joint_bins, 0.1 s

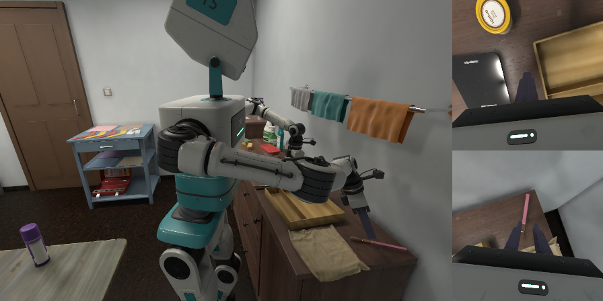R joints 80 -1 -99 65 -122 71 -100, 599 39 62, 44 -4 -90, -8 -100 0, 30. L joints 70 84 -90 118 -101 74 56, 344 394 59, 0 0 -100, 34 -94 0, 0. Torso joints 395. Base. Camera 291 -664 588, -26 90 -35, 96 27 -2

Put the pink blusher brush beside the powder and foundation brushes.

125 123 128 114 129 123 121 60 122 125 125 125 123 120 129 0 128 128 128 128
